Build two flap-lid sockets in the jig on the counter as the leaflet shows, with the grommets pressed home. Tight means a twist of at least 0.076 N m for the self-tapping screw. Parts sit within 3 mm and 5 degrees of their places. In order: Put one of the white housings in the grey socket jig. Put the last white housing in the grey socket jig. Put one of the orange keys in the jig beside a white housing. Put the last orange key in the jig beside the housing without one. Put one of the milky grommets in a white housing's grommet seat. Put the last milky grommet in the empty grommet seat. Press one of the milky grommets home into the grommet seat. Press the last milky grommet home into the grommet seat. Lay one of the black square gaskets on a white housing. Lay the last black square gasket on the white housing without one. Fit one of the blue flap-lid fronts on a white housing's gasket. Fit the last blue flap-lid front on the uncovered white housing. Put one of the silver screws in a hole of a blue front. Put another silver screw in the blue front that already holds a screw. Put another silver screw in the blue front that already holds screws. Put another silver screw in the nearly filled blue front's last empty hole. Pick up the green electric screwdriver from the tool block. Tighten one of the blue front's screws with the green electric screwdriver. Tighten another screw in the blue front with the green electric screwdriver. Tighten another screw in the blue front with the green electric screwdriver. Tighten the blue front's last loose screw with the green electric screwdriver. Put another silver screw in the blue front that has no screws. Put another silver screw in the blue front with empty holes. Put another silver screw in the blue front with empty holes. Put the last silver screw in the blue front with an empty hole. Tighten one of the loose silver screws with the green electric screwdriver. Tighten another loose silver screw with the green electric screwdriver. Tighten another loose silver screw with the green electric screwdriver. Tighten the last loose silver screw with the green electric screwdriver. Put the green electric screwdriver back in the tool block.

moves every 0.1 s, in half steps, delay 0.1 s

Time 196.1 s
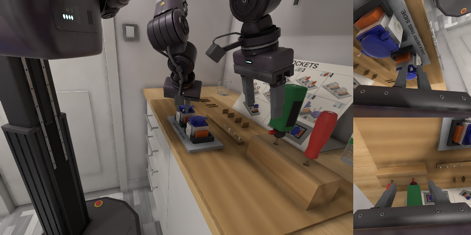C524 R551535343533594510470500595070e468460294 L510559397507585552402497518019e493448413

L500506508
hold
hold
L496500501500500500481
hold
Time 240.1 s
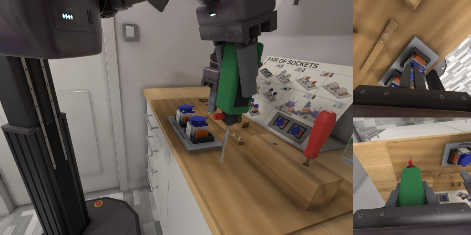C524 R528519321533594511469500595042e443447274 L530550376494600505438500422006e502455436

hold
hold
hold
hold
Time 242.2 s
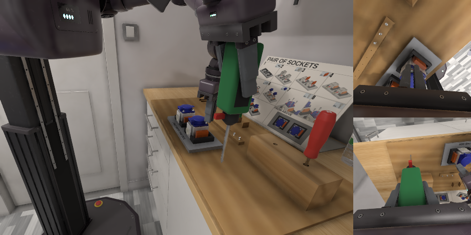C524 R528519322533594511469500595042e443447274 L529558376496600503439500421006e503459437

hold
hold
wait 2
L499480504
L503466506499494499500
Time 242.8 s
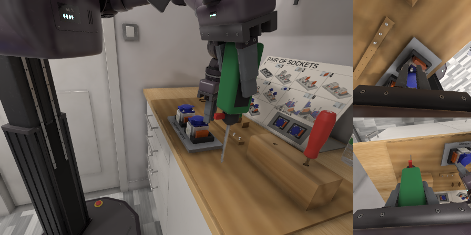C524 R528519322533594511469500595042e443447274 L529558376496600503439500421017e503459437

L514476514500474497500
L527498524500454497500
L540518531500438497500
L547532537500428497500
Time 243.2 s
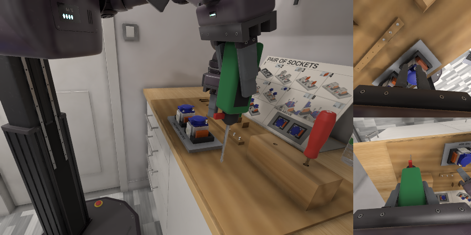C524 R528519322533594511469500595042e443447274 L533554379498600502455501411017e503458439

L550536537500424497500
L551534539499422496500
L549534539499424496500
L546534536499428496500
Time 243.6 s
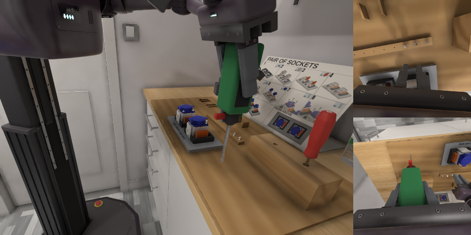C524 R528519322532594511469500595042e443448274 L545562386498600501512501401017e504467442

L534526528500442497500
L523516519499462499500
L510506510499482499500
L500500506
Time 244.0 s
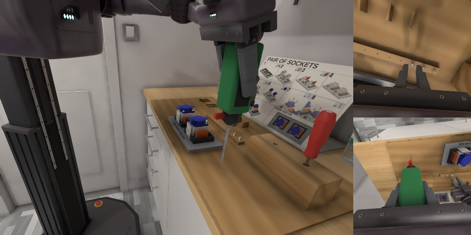C524 R528519322533594510469500595042e443447274 L554568392500600500553500415017e504474442

hold
L496498501500500500500
hold
hold
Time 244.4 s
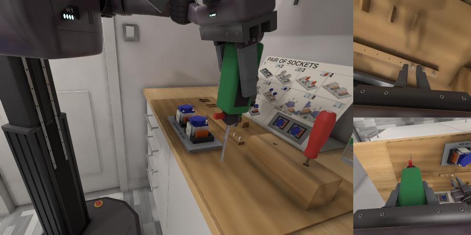C524 R528519322533594510469500595042e443447274 L554569392500600500555500417017e504474442

L497508503
L497518503
L496520501
L497516503
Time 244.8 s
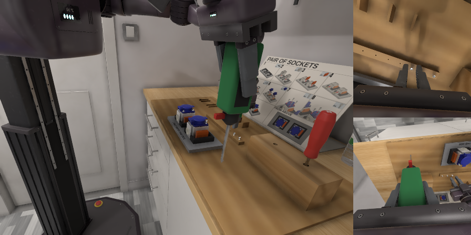C524 R528519322533594511469500595042e443448274 L554571392500600500555500417017e504475441

hold
hold
L494498503500500500483
hold
hold
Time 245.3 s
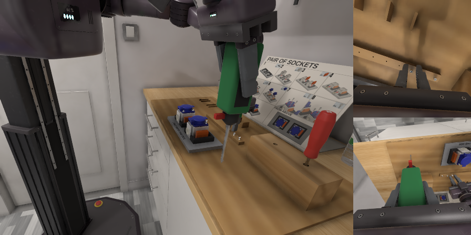C524 R528519322533594511469500595042e443447274 L554573392500600500555500417017e504476441

hold
hold
hold
hold
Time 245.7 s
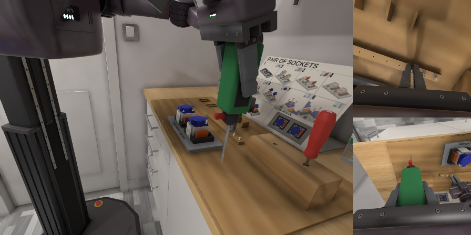C524 R528519322533594511469500595042e443447274 L554573392500600500555500417006e504476441

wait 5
L496482504
L494464503499498499500
L486452503499492499500e502472513
Re506502503 L470450499499482501500e502470518
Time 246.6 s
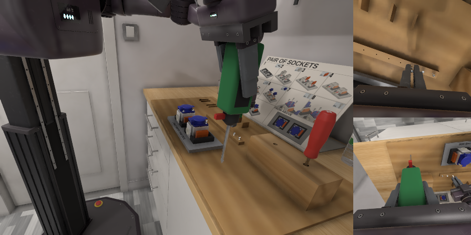C524 R528519322532594511469500595042e443448274 L554568392500600500557499418006e504474443

Re504506504 L442448494496460501500e499464538
L414446491494442503500e495458554
L402440492493434504500e491450550
L402446492493434507500e488450541
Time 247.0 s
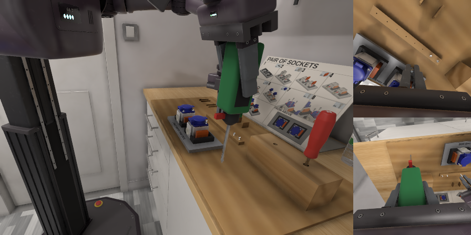C524 R528519322533594511469500595042e443447274 L540556391500600496581497441006e504465453

L425464491494448509500e492472523
L453484494497468506500
L477502498499486504500
L492510500499496501500
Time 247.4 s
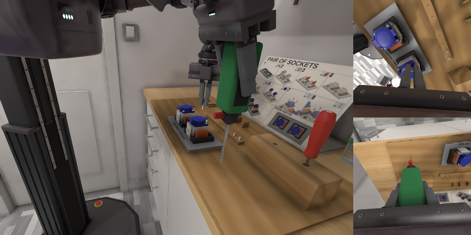C524 R528519322533594510469500595042e443447274 L526550389498600493596500471006e502459460

hold
hold
hold
hold
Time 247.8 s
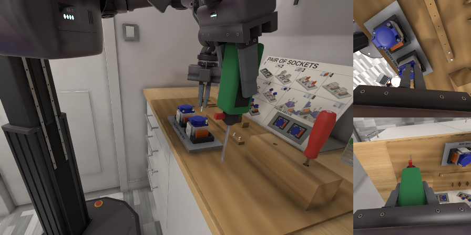C524 R528519322532594510469500595042e443447274 L525551389498600492596500472006e502460461

L499500501
hold
L500500500
L500500500
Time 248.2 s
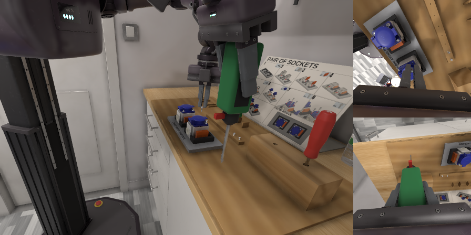C524 R528519322533594511469500595042e443447274 L526551389498600492596500472006e502460461

L499500501
hold
hold
L499508501500500497500
L499518501
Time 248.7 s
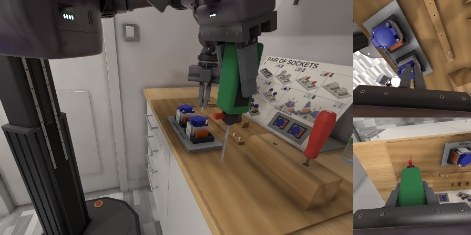C524 R528519322533594510469500595042e443447274 L526552389498600492596500472006e502460460

L497522500500500497500
L497520503
L497516503
L497510503
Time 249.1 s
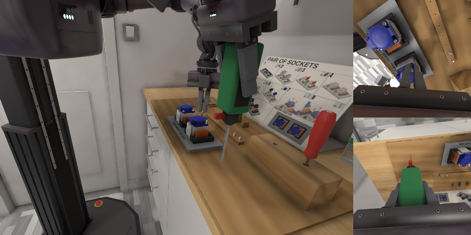C524 R528519322533594511469500595042e443447274 L526556388500600492596498472006e503462460

L497506503499500499500
L499506501
hold
hold
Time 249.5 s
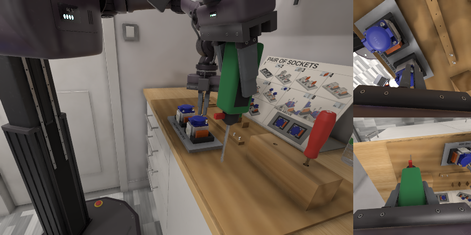C524 R528519322533594510469500595042e443447274 L526559388500600492596497472006e503463460

L496498501
hold
L497498503500500500511
hold
hold
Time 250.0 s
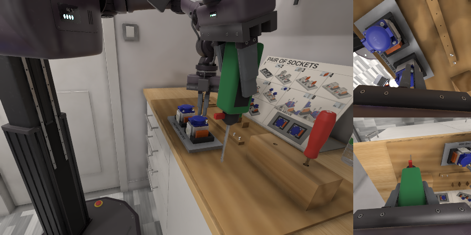C524 R528519322533594511469500595042e443447274 L526559388500600492596497472006e503463460

hold
hold
hold
hold
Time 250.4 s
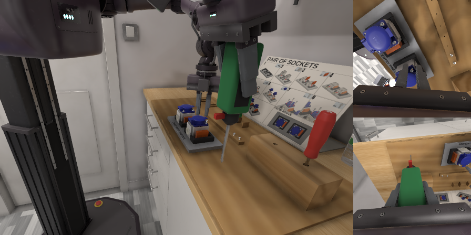C524 R528519322533594510469500595042e443447274 L526559388500600492596498472017e503463460

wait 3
L496498501
L496496501
hold
L497498503
hold
L497496503
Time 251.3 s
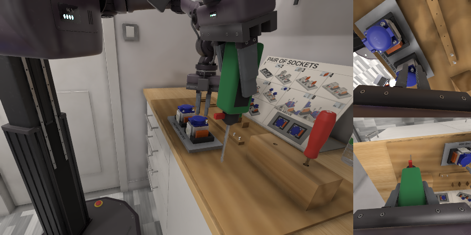C524 R528519322533594511469500595042e443447274 L526558388500600492596498472017e503463460

L500482503500498500500
L503468503500494500500
L517474505501480501500
L533490509503464503500
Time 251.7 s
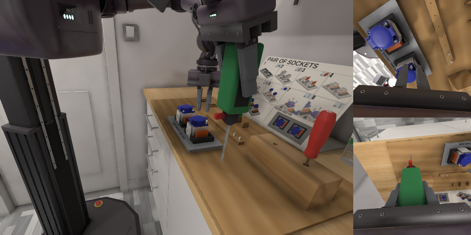C524 R528519322533594510469500595042e443447274 L527554389500600492597498476017e502462461

L548510511503448503500
L562524513504436504500e508520466
L565532508504430504500e509526450
L561536498506428503500e509524436
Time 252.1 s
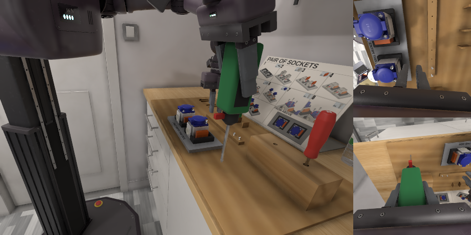C524 R528519322532594510469500595042e443448274 L539557391500600495598501519017e503464456

L555540486504428501500e506526425
L548540479504432499500e502536421
L534532483504448499500
L522520488503466500500
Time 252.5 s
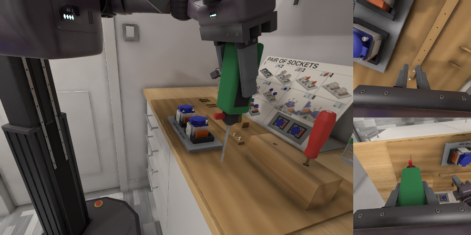C524 R528519322533594510469500595042e443447274 L551566387500600499575501566017e504471442

L508510497501484499500
hold
hold
hold
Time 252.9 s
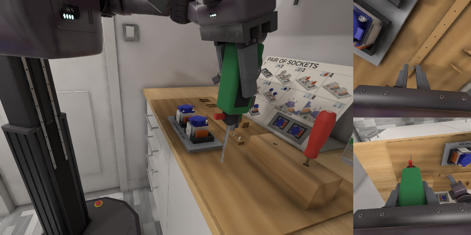C524 R528519322533594511469500595042e443447274 L554569386500600500567500574017e504474436

L499508501
L499518501499500501500
L497520503
L497514503
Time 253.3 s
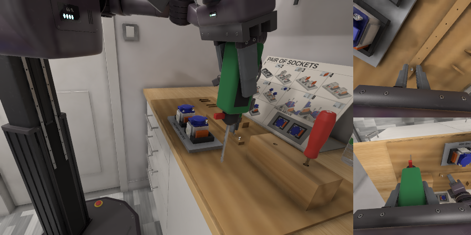C524 R528519322533594511469500595042e443447274 L554571386500600500567500574017e504475435

L496506504
L496500504
hold
L496498501500500500483
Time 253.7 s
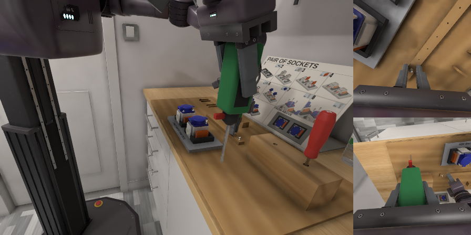C524 R528519322533594511469500595042e443447274 L554573386500600500567500574017e503477434

hold
L496500504
hold
hold
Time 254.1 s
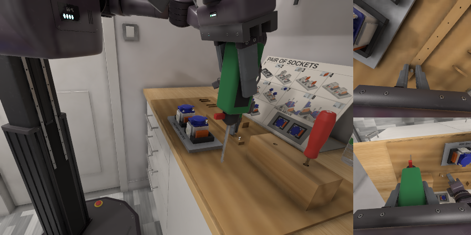C524 R528519322533594511469500595042e443447274 L554573386500600500567500574008e503477434

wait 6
L496498504
hold
hold
L494480506
L494460506
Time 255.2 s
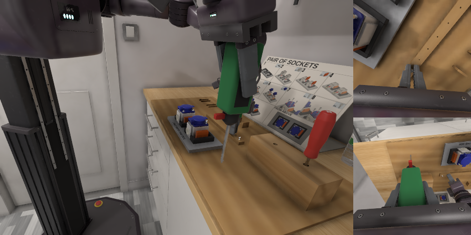C524 R528519322533594511469500595042e443447274 L554573386500600500567500574006e503477434

L487448504
L473442502499500499500
L449430501497500497500e502446549
L424422501497500497500e495420554
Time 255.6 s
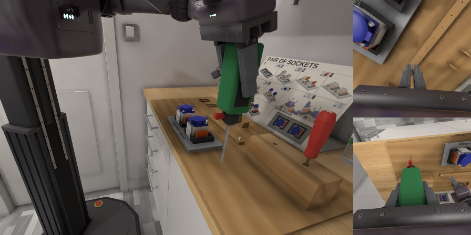C524 R528519322533594511469500595042e443447274 L551563386501600499567500574006e504471440

L404428501497500497500e491432552
L397442500497500497500e487444548
L392472499496500496500e489468537
L392502499496500499500e495494528
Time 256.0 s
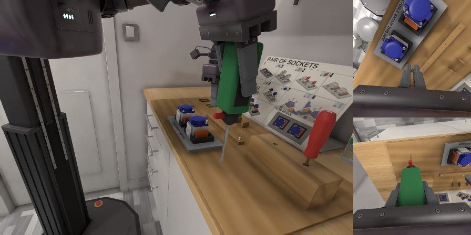C524 R528519322533594511469500595042e443447274 L532547386504600497567499574006e502455453

L419514500497500500500
L453514499
L480514500
L492514500
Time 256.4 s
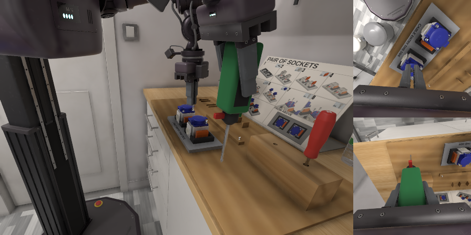C524 R528519322533594510469500595042e443447274 L515549385506600495567500574006e502455458

hold
L499502501499500499500
hold
hold
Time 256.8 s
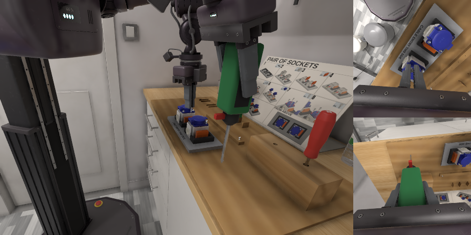C524 R528519322532594511469500595042e443447274 L514551385506600495567500574006e502456458

L497498503
hold
L499498501
hold
L499498501
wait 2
L499508501503500500500
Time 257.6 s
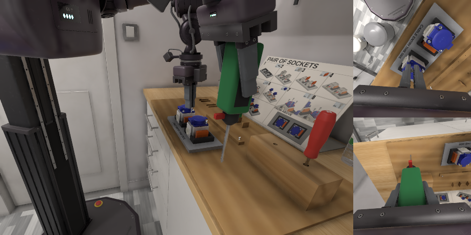C524 R528519322533594511469500595042e443447274 L515551385506600494567500574006e502456458

L499518501507500501500
L499520501
L499518501
L497516503
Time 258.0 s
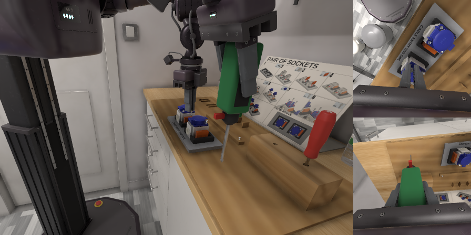C524 R528519322533594510469500595042e443447274 L515554385505600498567498574006e503458455

L496514504
L497510503
L499506501
hold
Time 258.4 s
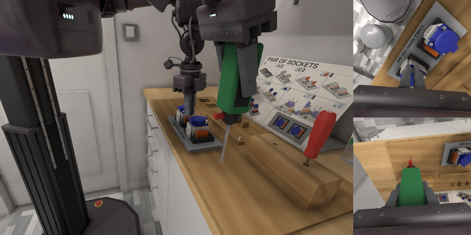C524 R528519322533594510469500595042e443447274 L515558385505600498567498574006e503460454

hold
hold
L497498503500500500511
hold
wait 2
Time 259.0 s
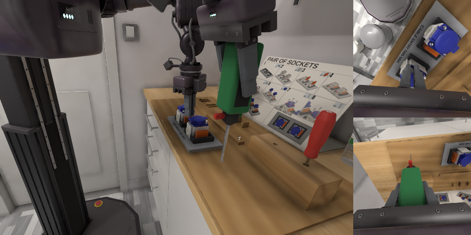C524 R528519322533594511469500595042e443447274 L515558385505600498567498574006e503460454

hold
hold
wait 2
L500480503500502500500
L504462501500508500500
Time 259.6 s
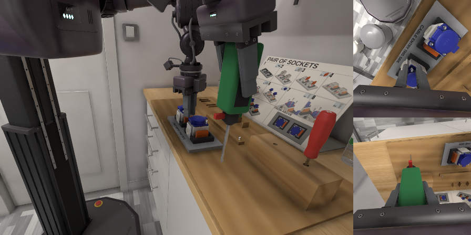C524 R528519322533594511469500595042e443447274 L515558385505600498567498574017e503460454

L520460500500526500500e496474493
L537470497503544500500e497474483
L551480494503560500500e497474475
L558488492503572500500
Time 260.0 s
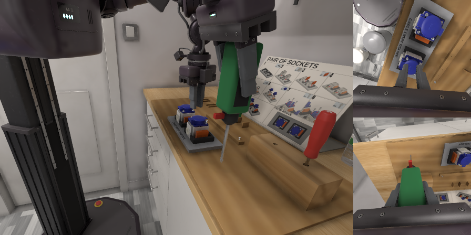C524 R528519322533594510469500595042e443447274 L521550384504600498584498554017e502455453

L562494493503576500500
L559500493503574500500
L555508495503574500500
L552516495504576499500e498498445
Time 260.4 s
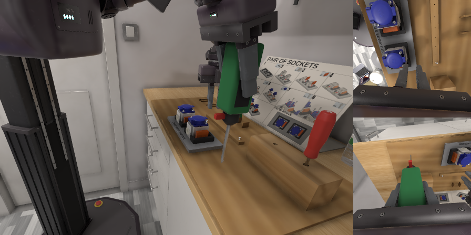C524 R528519322532594510469500595042e443447274 L535550382502600498600498500017e502451446

L549526495501576499500e501512445
L548534494501574499500e505538452
L547542495501574499500e506558453
L545544497501576501500e502560449
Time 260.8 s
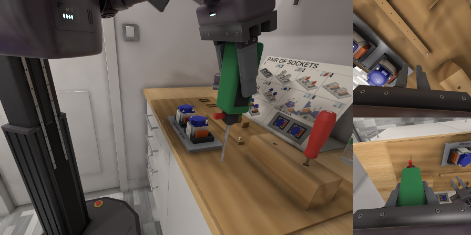C524 R528519322533594510469500595042e443447274 L547557379501600499583498445017e502454436

L544544498501576501500e498564442
L541542495501572499500e491576438
L531532497500556500500e486564439
L517520500500538500500e487542451
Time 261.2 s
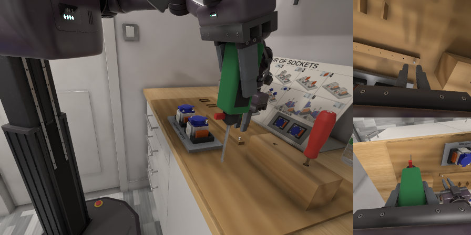C524 R528519322532594510469500595042e443448274 L557567378500600500542500409017e501468424

L507506501500520497500
hold
hold
hold
